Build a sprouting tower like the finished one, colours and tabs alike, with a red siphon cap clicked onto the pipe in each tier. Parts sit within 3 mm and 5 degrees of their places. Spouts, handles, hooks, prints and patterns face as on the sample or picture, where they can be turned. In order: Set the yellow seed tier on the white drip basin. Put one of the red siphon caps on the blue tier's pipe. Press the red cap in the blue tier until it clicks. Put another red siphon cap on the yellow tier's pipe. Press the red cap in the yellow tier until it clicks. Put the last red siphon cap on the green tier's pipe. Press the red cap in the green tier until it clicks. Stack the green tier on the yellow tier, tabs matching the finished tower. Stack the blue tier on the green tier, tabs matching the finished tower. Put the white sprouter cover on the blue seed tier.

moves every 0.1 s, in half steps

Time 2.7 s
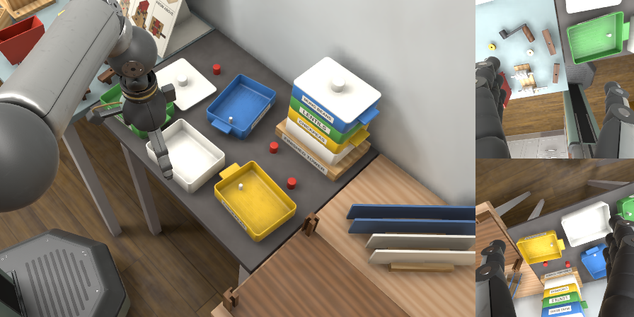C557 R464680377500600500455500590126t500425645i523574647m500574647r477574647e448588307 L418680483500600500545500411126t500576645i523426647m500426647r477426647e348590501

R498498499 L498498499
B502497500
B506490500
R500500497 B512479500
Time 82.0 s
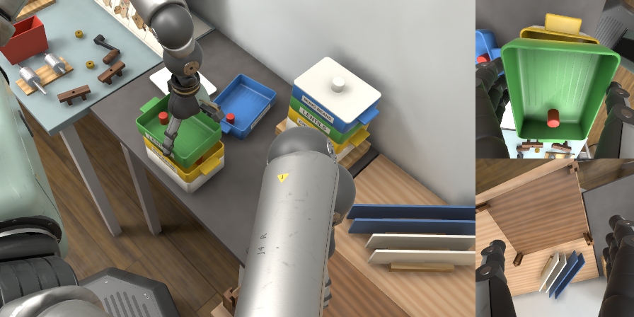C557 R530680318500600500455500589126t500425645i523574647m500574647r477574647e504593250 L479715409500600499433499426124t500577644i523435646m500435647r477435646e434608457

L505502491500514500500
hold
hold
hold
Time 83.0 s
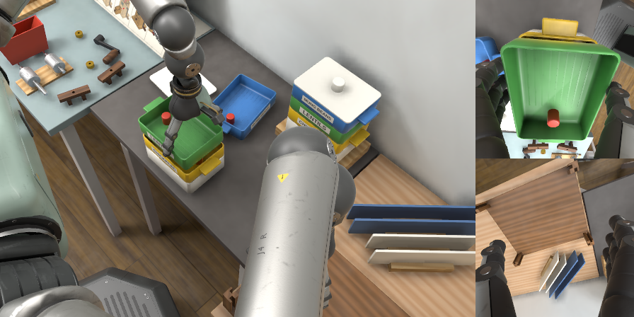C557 R530680318500600500455500589126t500425645i523574647m500574647r477574647e504593250 L480716409500600499428499430124t500577644i523435646m500435647r477435646e435608457

L500506500502500501500
L501510498503500503500
L500514497
L498516499
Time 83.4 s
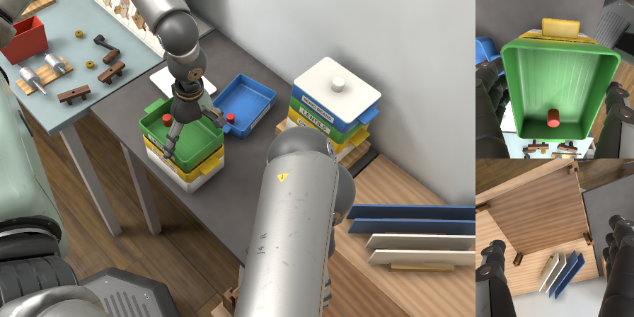C557 R530680318500600500455500589126t500425645i523574647m500574647r477574647e504593250 L481718408499600500428499430124t500577644i523435646m500435647r477435647e437609455

L497514500
L496510502
L496506502
L497500500
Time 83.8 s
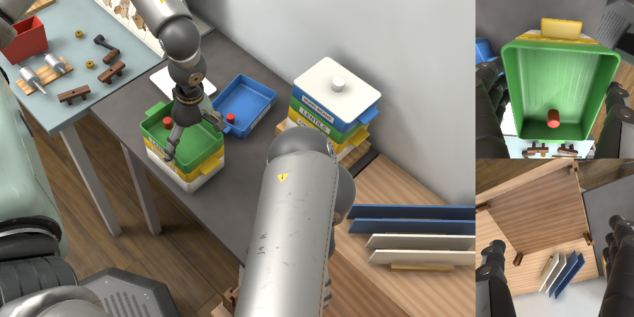C557 R530680318500600500455500589126t500425645i523574647m500574647r477574647e504593250 L481721408499600500428499430124t500578644i523435646m500435647r477435647e438611455

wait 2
L497500500t500492503i500505501m500504501r500505501
Lt500499500i500500501m500499500r500499500
Lt500501500i500499500
L497500500501500498500t500501500m500499500r500499500
Lt500501500i500499500m500499500r500499500
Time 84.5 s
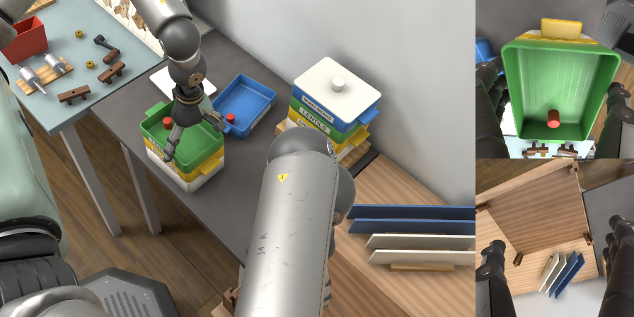C557 R530680318500600500455500589126t500425645i523574647m500574647r477574647e504593250 L481721408499600500428499430126t500579643i523434646m500434647r477434646e438611455

Lt500500499r500499500
Lt500504497i500495500m500495500r500495500
Lt500507494i500490498m500489497r500489498
Lt500505497i500489498
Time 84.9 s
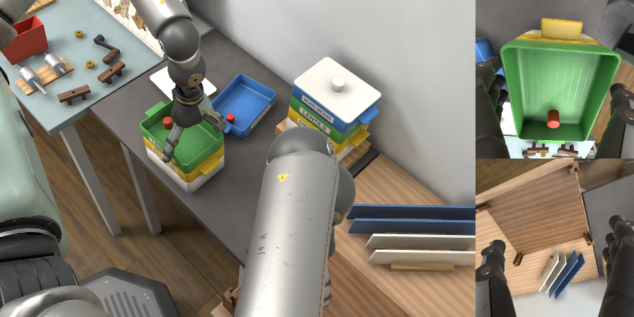C557 R530680318500600500455500589126t500425645i523574647m500574647r477574647e504593250 L481721408499600500428500430126t500583640i523427646m500426646r477426646e438611455

Lt500502499i500493498r500493498
Lt500499501m500497499
Lt500497502
Lt500496502
hold
L497490500
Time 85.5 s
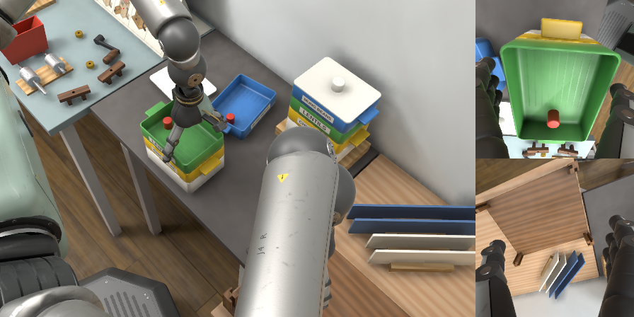C557 R530680318500600500455500589126t500425645i523574647m500574647r477574647e504593250 L481721408499600500428500430126t500582641i523422644m500421644r477421644e438611455

L497474500t500499501
L502460507500494500500
L510450516500484500500
L517456529500474500500t500501499i500498499m500498499r500498499
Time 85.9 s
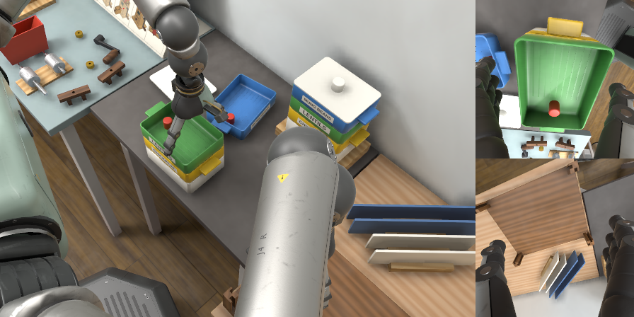C557 R530680318500600500455500589126t500425645i523574647m500574647r477574647e504593250 L481715409499600501431500428126t500581642i523422644m500422644r477421644e435607456

L521472537500466500500
L525486541500464500500
L524494542500462500500r500499499e496502505
L524498542500462500500
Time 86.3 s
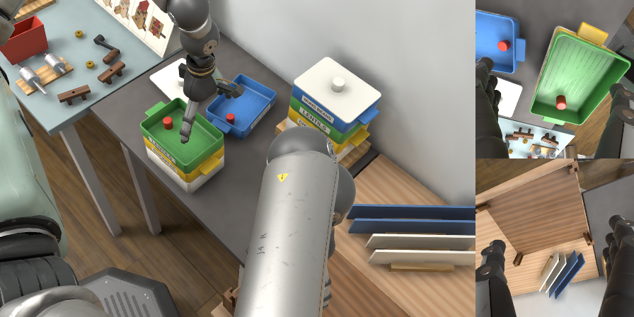C557 R530680318500600500455500589126t500425645i523574647m500574647r477574647e504593250 L487710419499600500455499411126t500582641i523420643m500420643r477420643e433606458

L524500542501462498500
L522502541501462498500
L524504540501462498500
L524506540500462500500
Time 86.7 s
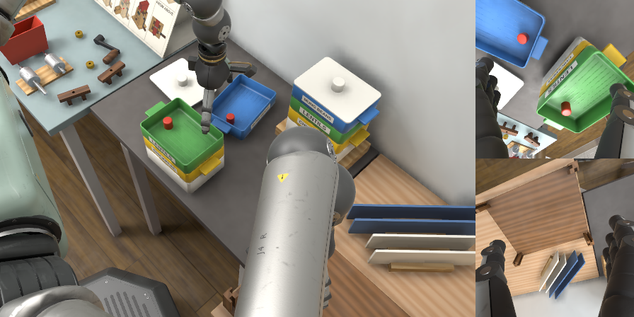C557 R530680318500600500455500589126t500425645i523574647m500574647r477574647e504593249 L493710428499600500482500402126t500582641i523420643m500420643r477420643e433609459

L522508541500462500500
L522508541501462498500
L522510541501462498500
L524512540501464498500
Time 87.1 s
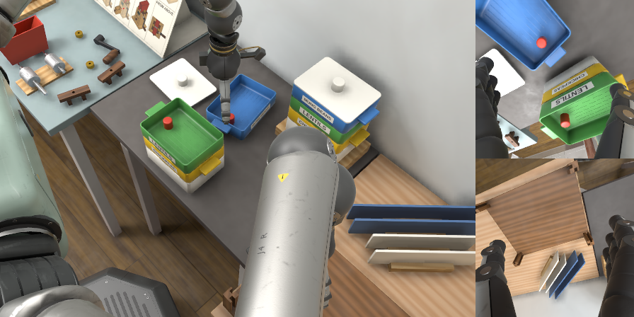C557 R530680318500600500455500589126t500425645i523574647m500574647r477574647e504593249 L499712437499600500512500401126t500582641i523420643m500420643r477419643e434612459

L524514540501462498500
L524516540500462500500
L525518541500462500500
L524520542501462498500
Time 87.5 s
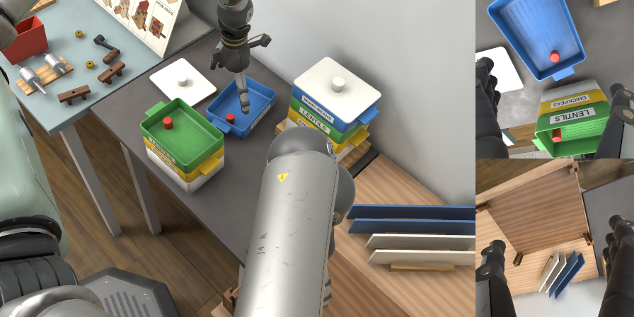C557 R530680318500600500455500589126t500425645i523574647m500574647r477574647e504593249 L505716446499600499540500408126t500582641i523420643m500420643r477419643e437617459

L522522541501464498500
L522526541501464498500
L522530541501462498500
L522532538501462498500
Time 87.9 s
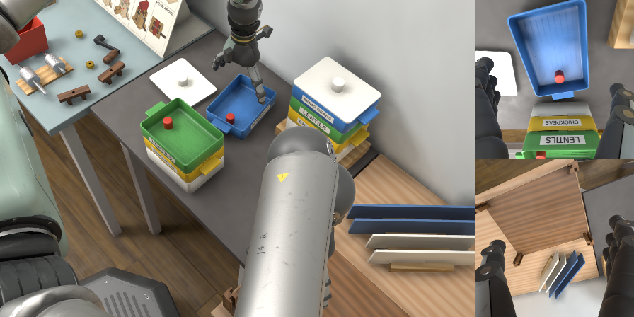C557 R530680318500600500455500589126t500425645i523574647m500574647r477574647e504593249 L511722455499600500564500424126t500582641i523420643m500420643r477419643e441623457

L522534535500464500500
L518532531500472500500
L511524521501480498500
L504512511501488498500
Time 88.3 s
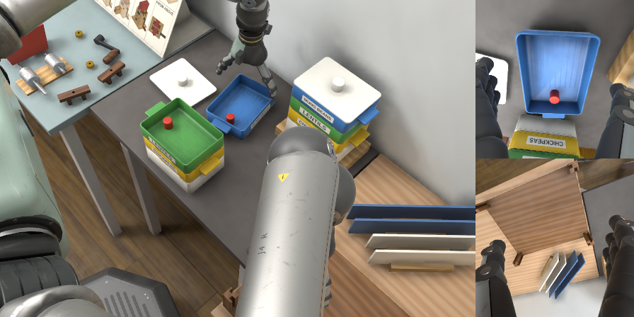C557 R530680318500600500455500589126t500425645i523574647m500574647r477574647e504593249 L515729461499600499579500439126t500582641i523420643m500420643r477419643e446630454

L499502504
hold
hold
hold
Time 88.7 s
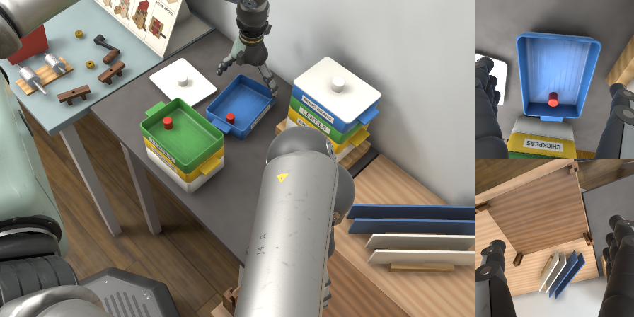C557 R530680318500600500455500589126t500425645i523574647m500574647r477574647e504593249 L515730462500600500581500441126t500582641i523420643m500420643r477419643e446631454

L501512498
L501526498
L500544497
L498552499t500499501i500502501m500502501r500501501
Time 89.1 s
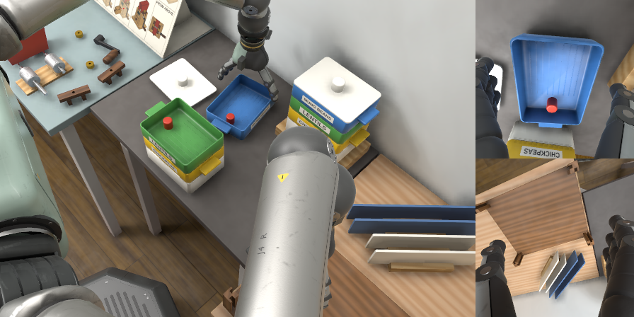C557 R530680318500600500455500589126t500425645i523574647m500574647r477574647e504593249 L516734462500600500581500441126t500582641i523420643m500420643r477419643e448634452

L498544499t500495503i500506503m500505503r500505503
L497528500t500492504i500509504m500508504r500508504
L496512499t500489503i500511503m500511503r500511503
Lt500490502i500510501m500511501r500512502
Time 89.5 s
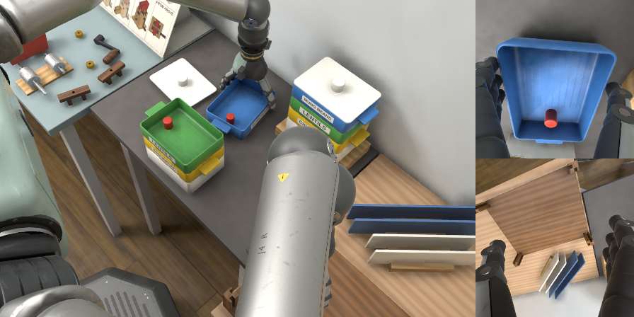C557 R530680318500600500455500589126t500425645i523574647m500574647r477574647e504593249 L516743462499600500581500441126t500575644i523428647m500427646r477426646e449639451

Li500503500m500505500r500506501
Lt500505499m500500501r500500501
Lt500498502i500503502m500502502r500502502
Lt500491504i500508503m500507503r500507502
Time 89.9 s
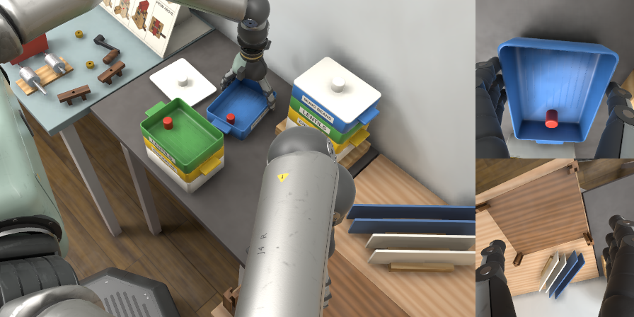C557 R530680318500600500455500589126t500425645i523574647m500574647r477574647e504593249 L516743462500600500581500441126t500576644i523430647m500430647r477430647e449639451

L497496500t500486505i500509503m500509503r500510503
L497484500t500483506i500511502m500512502r500512502
L496464499i500511501m500511501r500511501
L495434496500498500500
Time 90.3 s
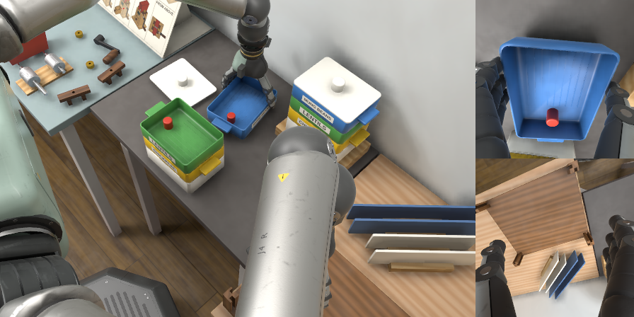C557 R530680318500600500455500589126t500425645i523574647m500574647r477574647e504593249 L516740462500600500581500441124t500576645i523434647m500434648r477434648e448637452

L492406493500496500500t500482506i500509501m500508501r500509501
L486392488500490500500i500508502
L478392483498484499500
L469398475497478500500e471438512
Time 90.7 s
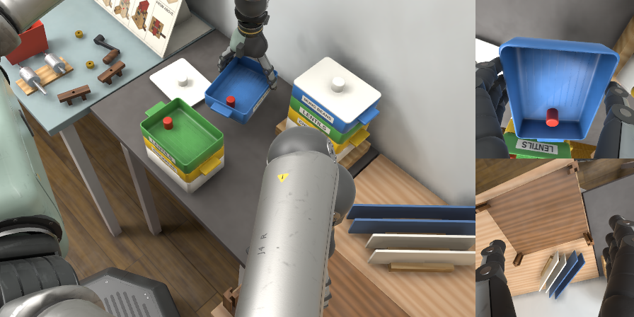C557 R530680318500600500455500589126t500425645i523574647m500574647r477574647e504593249 L515721460500600500584500446124t500575645i523433647m500433647r477433647e442624456

L461406468499470502500e468430506
L456426462499466502500e466436505
L453444459499464502500e466454508
L453462459499462502500e469466508
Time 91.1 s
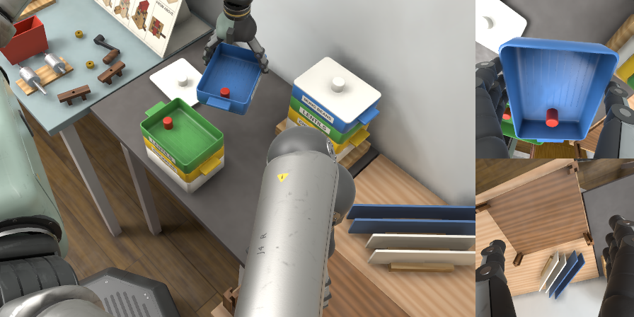C557 R530680318500600500455500589126t500425645i523574647m500574647r477574647e504593249 L505702452500600500595500470124t500575645i523433647m500433647r477433647e433610459

L452476458499462502500e469472508
L451486459499462502500e472486510
L452490461497462500500e475488510
L452496461497462500500t500484505i500510502m500510502r500510502e478486507
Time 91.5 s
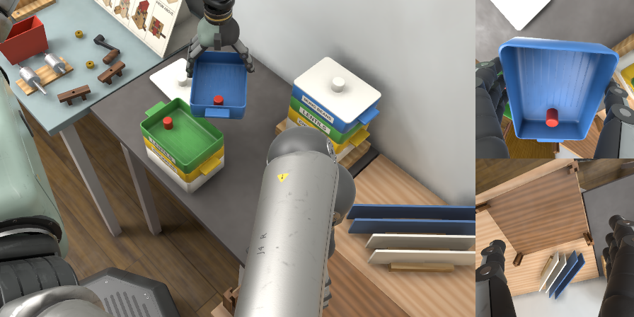C557 R530680318500600500455500589126t500425645i523574647m500574647r477574647e504593249 L495698443500600500600500499124t500575645i523433647m500433647r477433647e425606462

L452502458499462502500e479494508
L452506458499462502500e482506511
L453506459499462502500e484510512
L452510461499462502500e487512512
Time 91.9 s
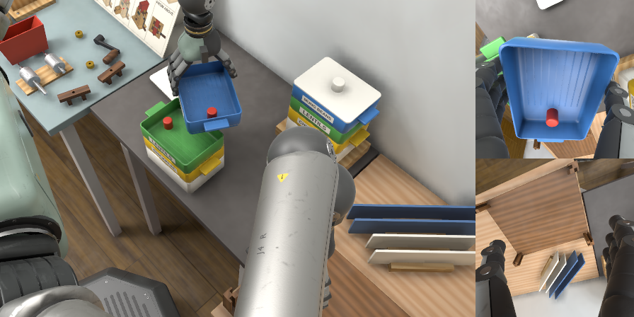C557 R530680318500600500455500589126t500425645i523574647m500574647r477574647e504593249 L485699434500600500596500528124t500575645i523433647m500433647r477433647e420606464

L451514459499462502500e488512511
L453514459500462500500e488508511
L453514459499464502500
L455514460499464502500
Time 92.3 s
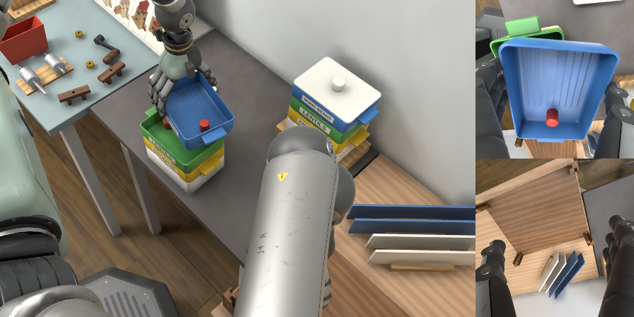C557 R530680318500600500455500589126t500425645i523574647m500574647r477574647e504593250 L474703425499600500584501554124t500575645i523433647m500433647r477433647e418608466

L458512463497466500500
L468508472498476499500
L478504483500484500500
L488500492
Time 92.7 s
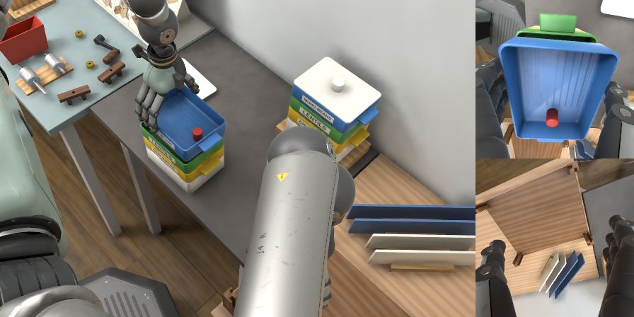C557 R530680318500600500455500589126t500425645i523574647m500574647r477574647e504593250 L467705419500600500572500570124t500575645i523433647m500433647r477433647e417610467

hold
hold
hold
hold
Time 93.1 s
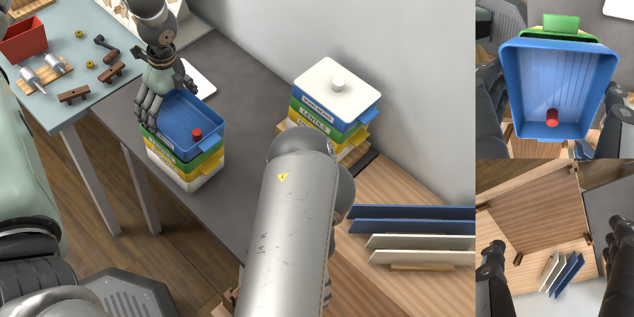C557 R530680318500600500455500589126t500425645i523574647m500574647r477574647e504593250 L467705419499600499571501570124t500575645i523433647m500433647r477433647e417610467

L496500502498500499500
L495504503500500497500
L493506505501500496500
L493506505t500485505r500511502
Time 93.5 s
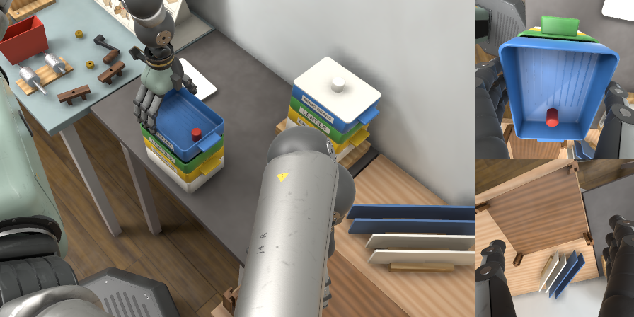C557 R530680318500600500455500589126t500425645i523574647m500574647r477574647e504593250 L467707420501600500571499570124t500575645i523433647m500433647r477433647e416611468

L494510500
L497514500
L500514500
L500510500
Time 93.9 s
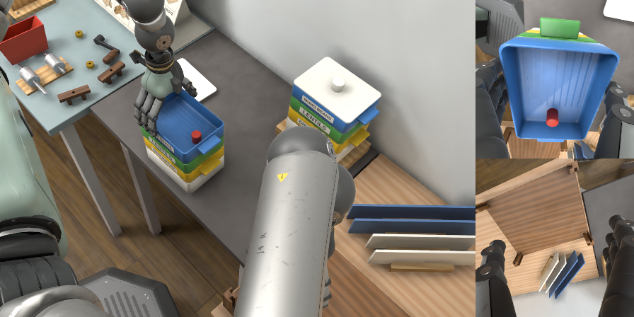C557 R530680318500600500455500589126t500425645i523574647m500574647r477574647e504593250 L467710420501600500571499570124t500576645i523434647m500434647r477434647e416612469

L500504500
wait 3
L497500500t500489504i500507502m500507502r500508502
Lt500496502i500502501m500502501r500503501
Lt500501500i500499500m500499500r500499500
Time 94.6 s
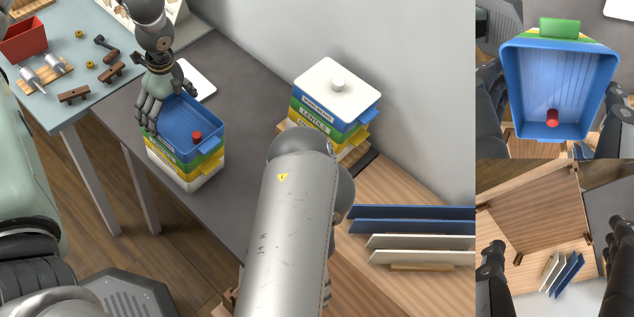C557 R530680318500600500455500589126t500425645i523574647m500574647r477574647e504593250 L467710420502600500571499570126t500578644i523432647m500432647r477432647e416613469

hold
Li500499500m500499500r500499500
Lt500500499i500499500m500499500r500499500
L498500499t500502498i500497500m500497500r500497500
Lt500507496i500492499m500492499r500492499
Lt500510494i500489496m500489496r500489496
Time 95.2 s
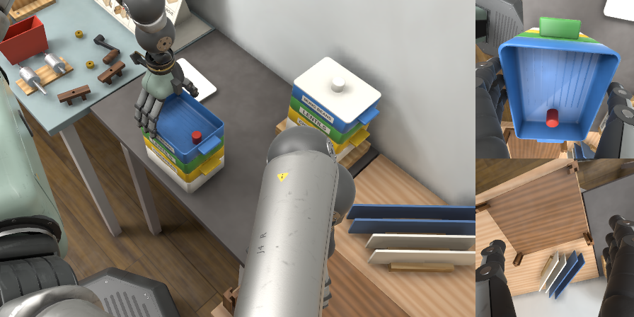C557 R530680318500600500455500589126t500425645i523574647m500574647r477574647e504593250 L467711420501600500571499570126t500580643i523428646m500428646r477428646e417613469

Lt500506496
Lt500502498
Lt500499501i500497499
Lt500498502
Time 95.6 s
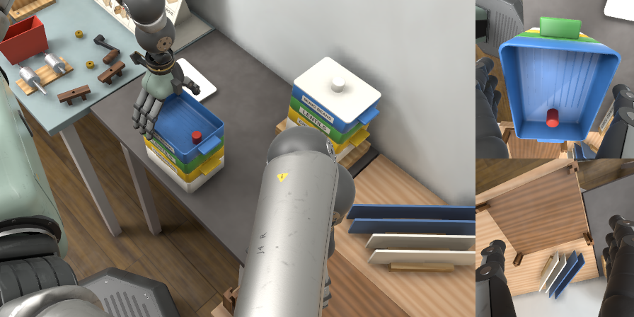C557 R530680318500600500455500589126t500425645i523574647m500574647r477574647e504593250 L467711420501600500571499570126t500585639i523420643m500420643r477420643e417613469

Lt500498502
L497496500
L497484500
L498472499
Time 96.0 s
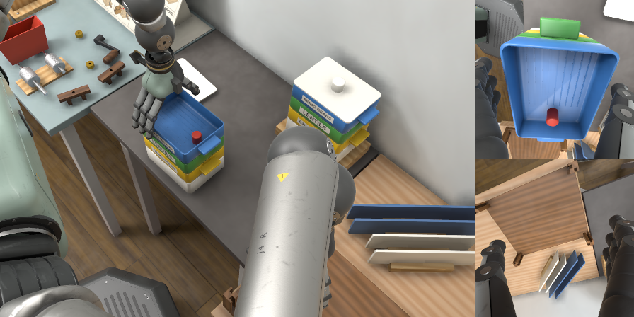C557 R530680318500600500455500589126t500425645i523574647m500574647r477574647e504593250 L467710421501600500571499570126t500583641i523419643m500420643r477420643e416612469

L498468499e494478495
L497470500
L497480500
hold
